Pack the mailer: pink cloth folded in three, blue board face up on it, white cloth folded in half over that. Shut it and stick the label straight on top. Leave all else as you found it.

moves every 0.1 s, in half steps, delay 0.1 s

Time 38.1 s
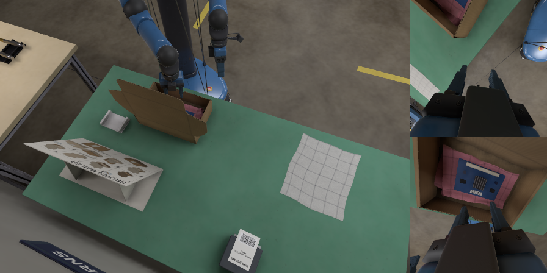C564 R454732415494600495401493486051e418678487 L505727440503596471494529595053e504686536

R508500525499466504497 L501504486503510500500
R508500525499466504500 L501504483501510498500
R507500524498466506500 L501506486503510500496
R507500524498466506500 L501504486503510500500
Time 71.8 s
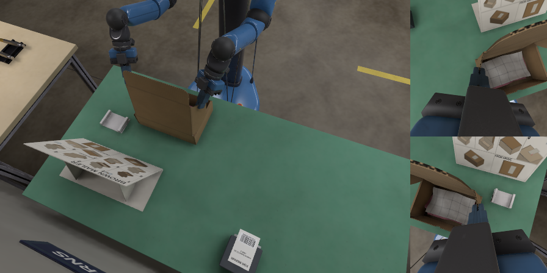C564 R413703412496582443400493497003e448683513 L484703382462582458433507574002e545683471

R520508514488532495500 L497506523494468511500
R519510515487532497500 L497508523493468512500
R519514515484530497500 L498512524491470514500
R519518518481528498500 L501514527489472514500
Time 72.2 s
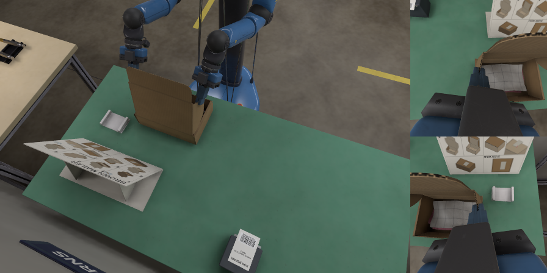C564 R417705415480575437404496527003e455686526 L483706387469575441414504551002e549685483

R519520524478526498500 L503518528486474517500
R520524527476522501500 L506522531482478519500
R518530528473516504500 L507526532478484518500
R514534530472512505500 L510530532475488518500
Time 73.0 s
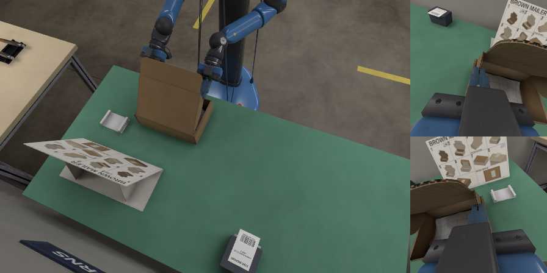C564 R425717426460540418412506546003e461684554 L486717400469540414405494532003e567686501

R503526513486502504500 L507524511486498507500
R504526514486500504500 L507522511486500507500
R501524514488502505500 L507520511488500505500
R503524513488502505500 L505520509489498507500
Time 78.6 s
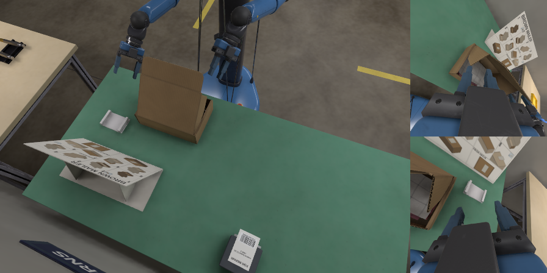C564 R398715428462565434421440488079e458686533 L498699414454562436421439498030e572684512

R478492420524484509507 L501478498525496520503
R491496420522484508500 L500478497526496522500
R504500423521484507506 L498480496527494520500
R514502426520482504500 L498484496527496520500
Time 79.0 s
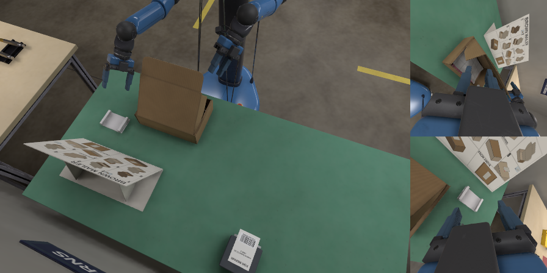C564 R394714410465573441428439467092e448683513 L498695414446566447432429482033e566685509

R522506430520482504500 L495486496526496519500
R531512435517482504500 L494486495526496519500
R538516441516482503500 L493488496527496520503
R545518446517482501500 L493488496529496519500
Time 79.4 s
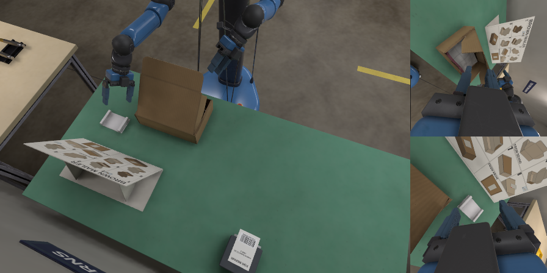C564 R400717394471580448435444449092e445677497 L497691413437566459444425464033e562686503

R549520450517480501500 L490490497527498517500
R554522456516480503500 L488490495529498519500
R557522459514480501500 L488490495529498519500
R562522463514480501500 L487490497528498516500
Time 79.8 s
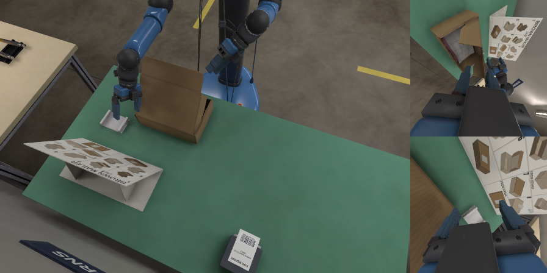C564 R412722383476586455445450433092e446671485 L495689412429564473456428446036e559686495

R564522467514478501500 L485490496528498516500
R563522471514478501500 L487490494528498516500
R558518477512480502500 L489490494527498514500
R546514486507484501500 L491492495520500511500
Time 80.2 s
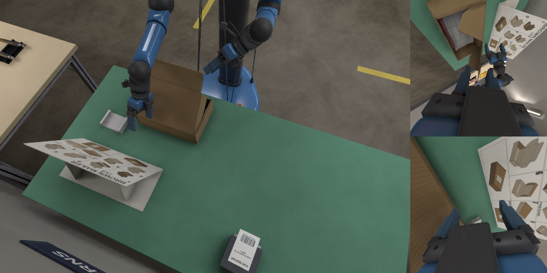C564 R425727376482591462458458420092e449665476 L492687411421560485465437431036e557686488

R530508491506490499500 L494494498512500507500
R514502496503494500500
R504500501 L499498502
hold
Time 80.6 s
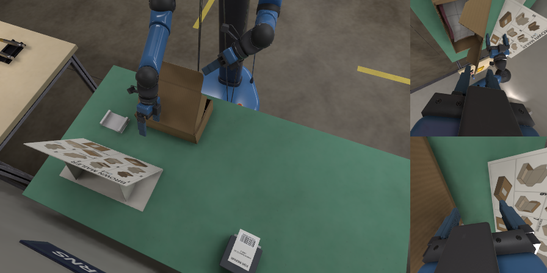C564 R431728374484592464464460415092e450663474 L491686410419557490468441426036e556686486

hold
hold
hold
R498500499 L501500498
hold
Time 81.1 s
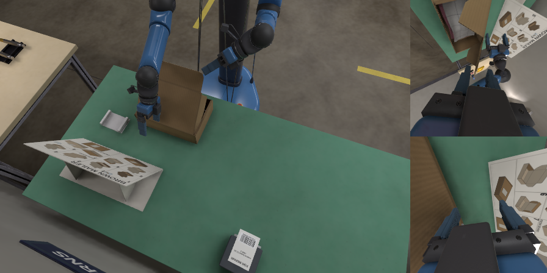C564 R431729374484592464464460415092e450663474 L491686410419557490468441426036e556686486

hold
hold
R500508497 L486508499
R497520495 L471520497
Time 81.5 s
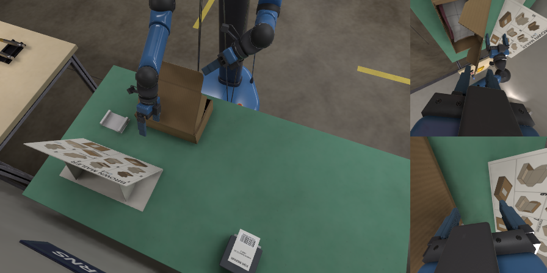C564 R431729374484592464464460415092e450663474 L490686410419557490468441426036e556686486

R496528492 L455530494
R495534491501500498500 L445536494
R496530492 L445536494500498500500
R498520496 L454532496
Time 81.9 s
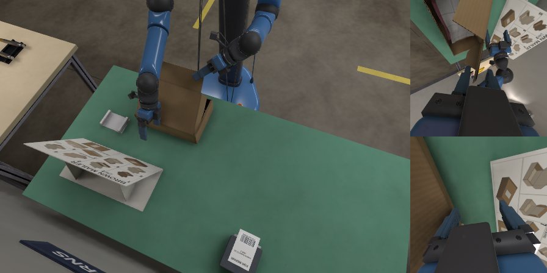C564 R430736372485592464464461415092e449657468 L478695408419557489468441426036e554686485

R500512500 L468524497
R502506501 L480514499
hold
hold
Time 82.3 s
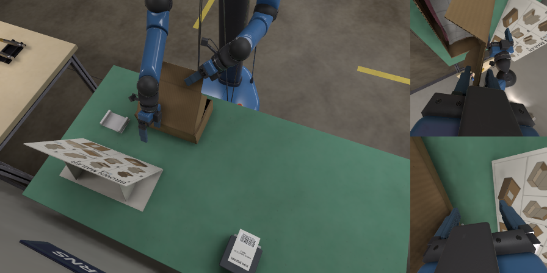C564 R430738372485592464464461415092e449656467 L473698408419557489468441426036e554686484

R500500500 L500500500500500500464
L500500500
hold
hold
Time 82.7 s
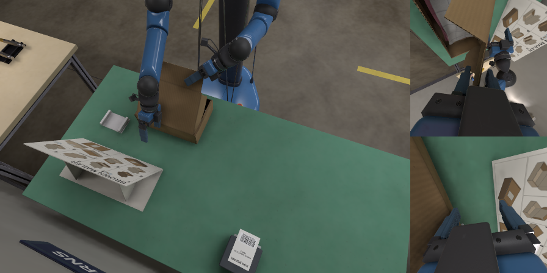C564 R430738372485592464464461415092e449656467 L473698408419557489468441426032e554686484

hold
hold
hold
hold
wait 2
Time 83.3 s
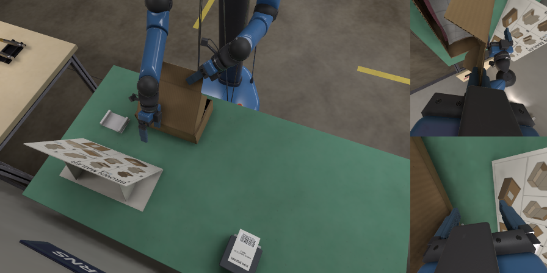C564 R430738372485592464464461415092e449656467 L473698408419557489469441426006e554686484

hold
hold
R500498503
hold
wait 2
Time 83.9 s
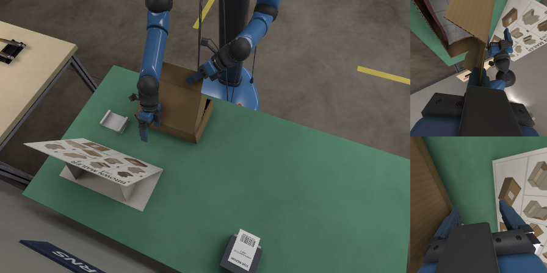C564 R430738372485592464464461415092e449656468 L473698408419557489469441426006e554686484

L500500503495500503500
L502502504485500506500
L502504504477500509500
L502506504471502513500
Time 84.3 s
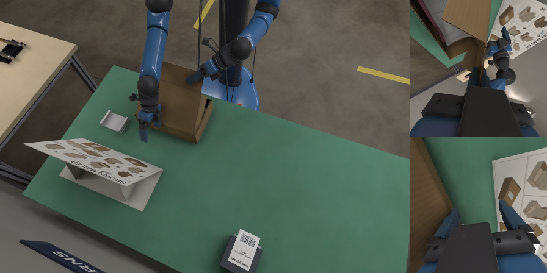C564 R430738372485592464464461415092e449656467 L474699408416552483472432432006e556686489

L501508506467502514500
L501506506466500516500
L502506504466500516500
R500500500 L500506503464500515500
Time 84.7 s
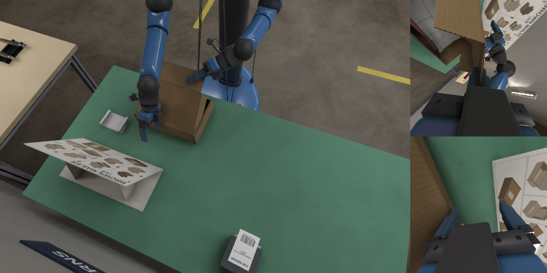C564 R430738372485592464464461415092e449656467 L474700409412539474478417449006e559686496

L500504503464500515500
L502506504466498516500
L502506501466498516500
L500506500464498515500
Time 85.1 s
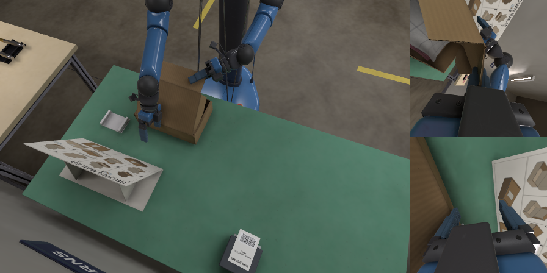C564 R430738372485592464464461415092e449656467 L474702410408522467488405471006e562686502

L500506500463498516500
L500508500464498515500
L500508500466500516500
L500506500464500515500
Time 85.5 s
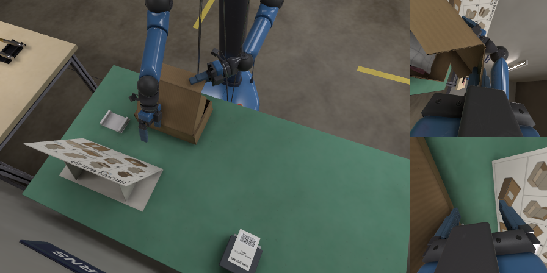C564 R430738372485592464464461415092e449656467 L474704410407503463499400497006e562686503

L498506499464500515500
L498506499464500515500
L498506499464500515500
L497506497464500515500
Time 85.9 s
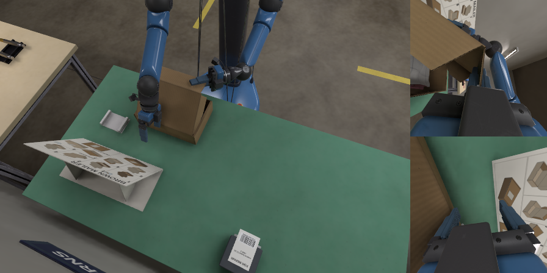C564 R430738372485592464464461415092e449656467 L474706410408483465510403522006e560686499

L498506496464500515500
L498506496467500514500
L498506496467500514500
L498506496467500514500
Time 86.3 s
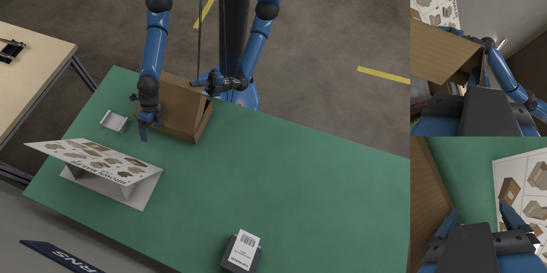C564 R430738372485592464464461415092e449656467 L474708409411462473521415549006e554686485

L497506497473500511500
L498504499482498506500
L500498500500500500500
L500494503515500494500
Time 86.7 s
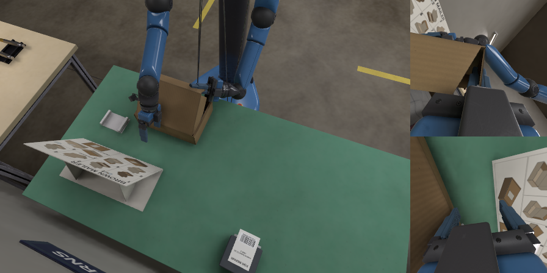C564 R430738372485592464464461415092e449656467 L474709408414454478526424559006e550684477

L501494506525500489500
L502492507530500486510
L502492507531500487503
L502492507531500487516
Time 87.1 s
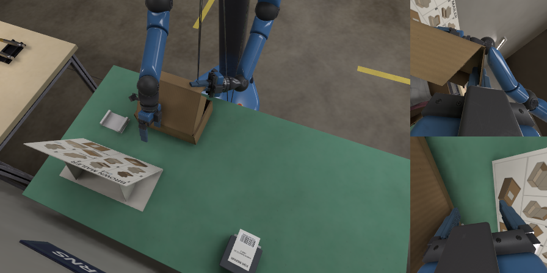C564 R430738372485592464464461415092e449656467 L474707409410470469517409539007e557686491

L504492508530500486500
L511492509529500487507
L536496516526500490500
L559498526522498492506
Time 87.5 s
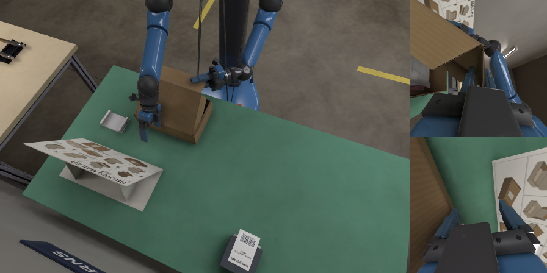C564 R430738372485592464464461415092e449656467 L478706412408487464507402517024e561686502

L567496532519498490500
L563492534516498487506
L537484531515494481500
L511474525518492476506
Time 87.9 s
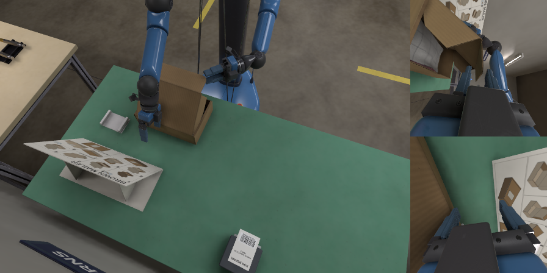C564 R430738372485592464464461415092e449656467 L490705418408500461498400505034e564684513

L499468523519492474500
L496468520519490471507
L489470514519490471500
L479470503519490471508
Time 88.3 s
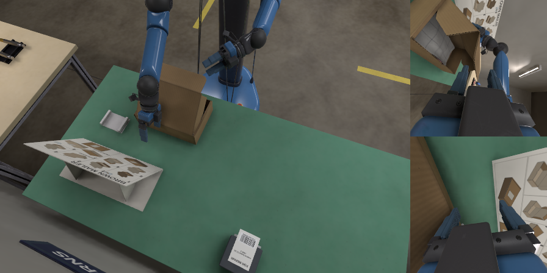C564 R430738372485592464464461415092e449656467 L489697423415528456475404488047e570681522

L465474486519488471500
L452476471519488471508
L446476465519488471500
L447478467517488473500
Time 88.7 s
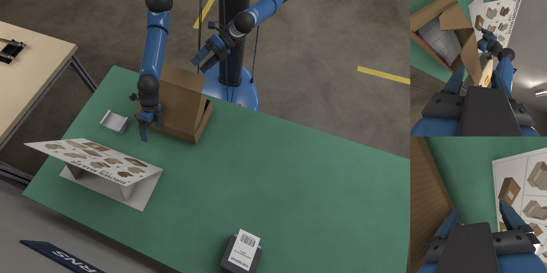C564 R430738372485592464464461415092e449656467 L480692419425549455458413475063e570684511

L459482474515490479500
L473484483511494483500
L486490491
L496496499503500497500
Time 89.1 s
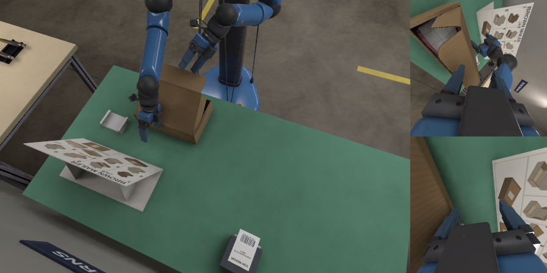C564 R430738372485592464464461415092e449656467 L472688413437564456448423464063e558686494

L502500501
hold
hold
hold
L490514502504496495500
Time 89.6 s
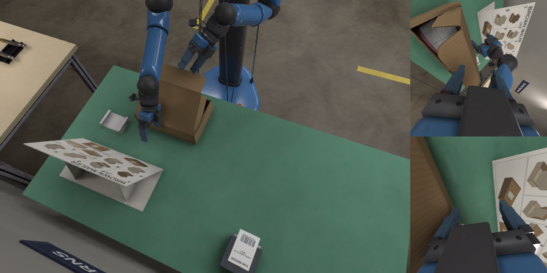C564 R430738372485592464464461415092e449656467 L472688413437565456447424463063e557686492

L479532503507494488500
L469548506512492482500
L466560506517488480500
L475560505513492485500
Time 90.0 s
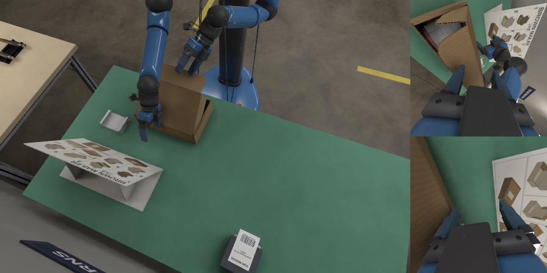C564 R430738372485592464464461415092e449656467 L468695414445572458443431456063e553686489

L488556505506496492500
L495554503
L497554500500500500500
L497552497
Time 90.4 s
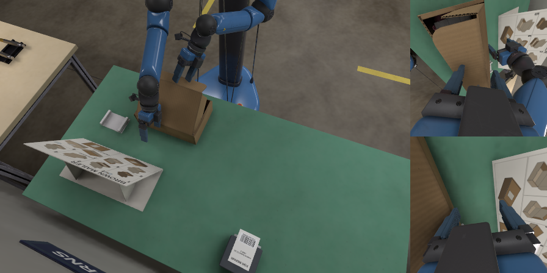C564 R430738372485592464464461415092e449656467 L465709415453579460440438449063e551686488

L497554497
L497554497
L497554497
L500552503
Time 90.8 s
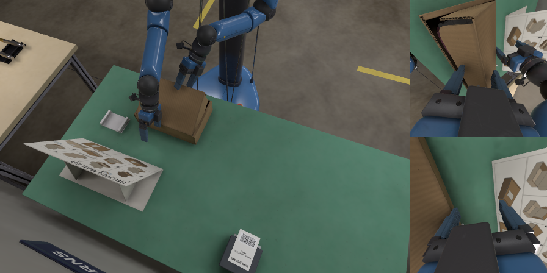C564 R430738372485592464464461415092e449656467 L465719415453579460439439449063e552686489

L504552508
L505542507
L503530505
L502516501
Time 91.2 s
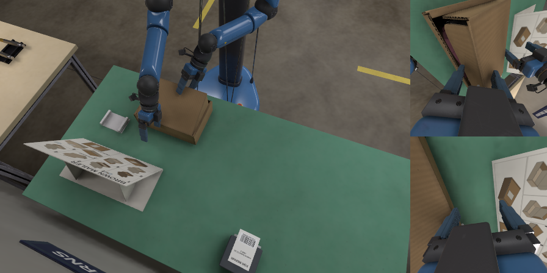C564 R430738372485592464464461415092e449656467 L465729417453579460440438449063e554686491

L500506497
hold
hold
L501504498501500498511
L502508501503500497522
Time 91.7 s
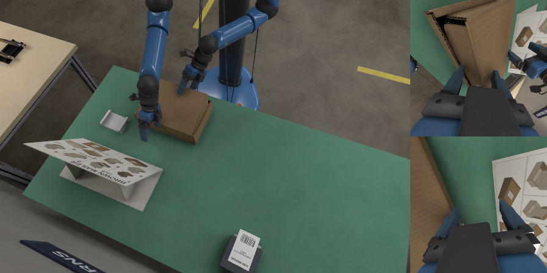C564 R430738372485592464464461415092e449656467 L465732418453579461440438449064e555686491

L503514505504500493500
L505516509505500491524
R502496501 L507518511506502492500
R502488504 L507520511506502492500
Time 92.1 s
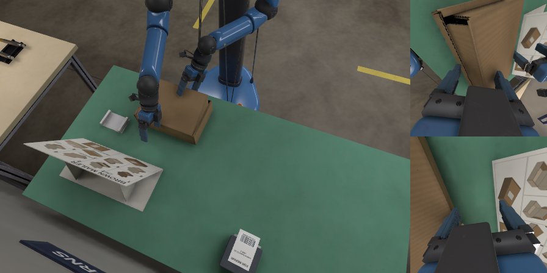C564 R430738372485592464464461415092e449656467 L466735419456582463437443447086e554686491

R504476508 L507526514508500491500
R505464512 L507532514506500492500
R507460514 L505530509502500494500
R505460512 L503528505
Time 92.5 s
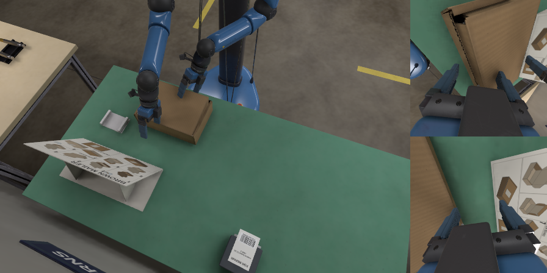C564 R431731375485592464464461415092e450663474 L468741422461586467434449445088e553686490

R504462511 L502526504
R504464508 L502524504
R502470507 L502520504
R502480507 L500514503
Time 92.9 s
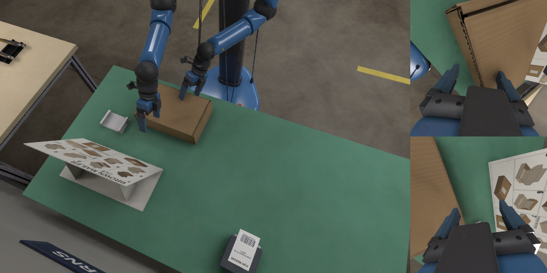C564 R432723377485592464464461415092e451666477 L468746422461586467434449445088e553686490

R500490503
hold
hold
hold
hold
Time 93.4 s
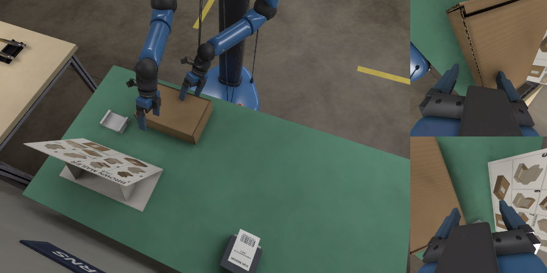C564 R432722377485592464464461415092e451666477 L468747422461586467434449445088e553686490

hold
L503492503
L506480505
L508460506
L511442509
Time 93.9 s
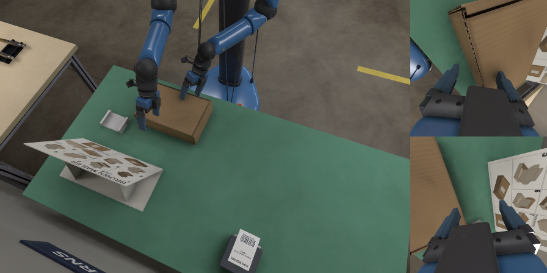C564 R432722377485592464464461415092e451666477 L469744423462586467434449445088e555686492

L514432511501502498500
R500500503499502502495 L517434511500506497497
R497500503495502503500 L515450507497514495500
R496500505492502504492 L514468501494522492500
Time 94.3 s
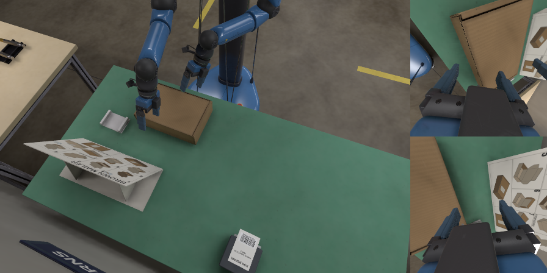C564 R432722377484592463464460416092e451667479 L472730426462587468431450447088e557686493

R495502506492502504500 L514486499493526489500
R494502508492502504496 L513496497492528488497
R494502508491504505500 L512498495490530490500
R494502508492504506496 L512498495492530488500
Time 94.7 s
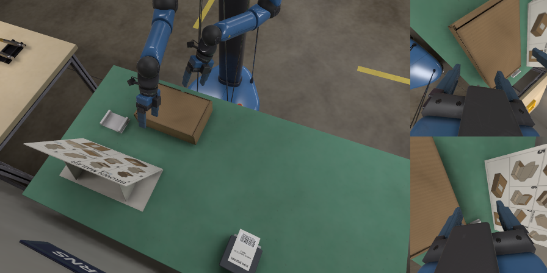C564 R431722379480589458464454419080e452670483 L475727425462588471418454466082e558686494

R496502507492502506500 L514498496492530488500
R494502508491502505497 L514498496492532488496
R494502508491504505500 L514500496490532487500
R494500508491504505496 L512498495490530487500
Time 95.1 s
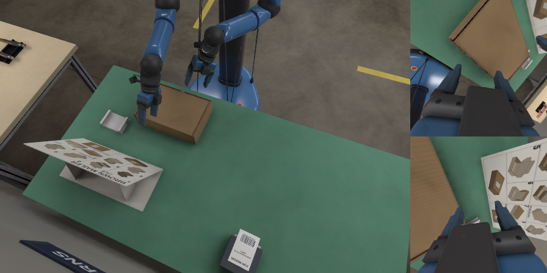C564 R429723380476585453464447423073e453674488 L478727424464590474409460491078e557686493

R495502509491502505500 L514498496492530488500
R495502506491502505496 L514500496492530488497
R494502508491504505500 L514500496492530488500
R495500506491504505496 L512498495492530488500
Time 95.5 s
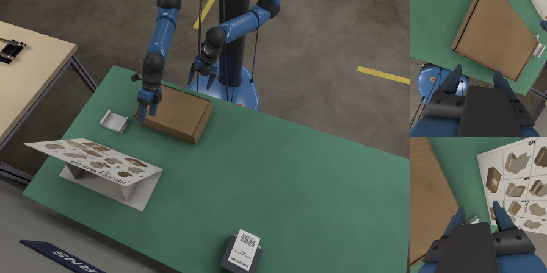C564 R428723382471580447464440428065e454676493 L481726423467591476406470515075e557686493

R495502509492502506500 L512498495492530488500
R495502509491502505497 L514498496492530488496
R494500508491502505500 L514498496490530490500
R494500508491504505496 L514498496490530490500
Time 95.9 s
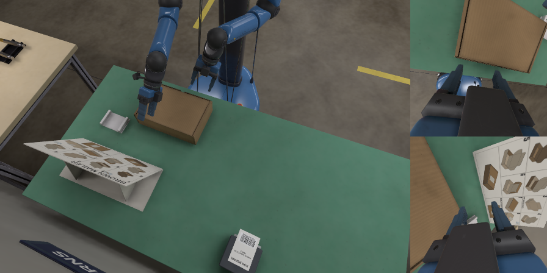C564 R427724383467575443465434433058e454678497 L484726422469592478409478536071e556686492

R495500506491504505500 L514500496492530488500
R495502509491502505496 L512500495490530487496
R494502508491502505500 L512498495490530487500
R494502508492504506496 L514498496492530488500
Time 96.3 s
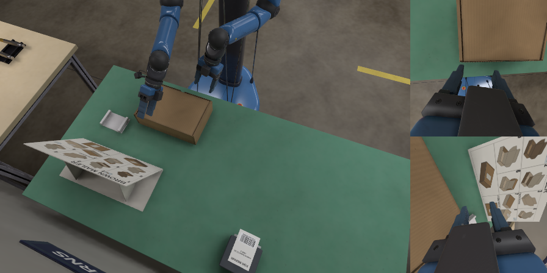C564 R426724385463570438467428439050e455680501 L487726421472593478419490558067e556686492

R494500508492504506500 L515498494492530488500
R495500509491502505497 L515498494492530488497
R495500509491502505500 L514498496492530488500
R494500508491504505496 L514498496492530488500
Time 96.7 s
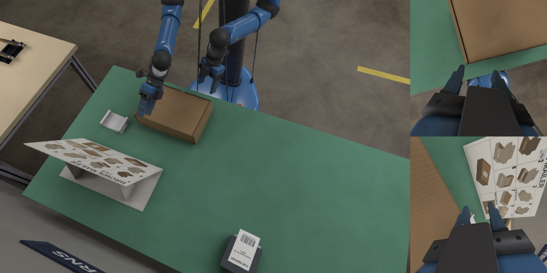C564 R424724387458563434469422445043e456682506 L490726420476595478437502578064e556686491

R494500508491504505500 L512498495492532488500
R494502508491504505497 L514500493490532487497
R494502508491504505500 L515500494490530487500
R495500509491502505500 L514498496492530488500
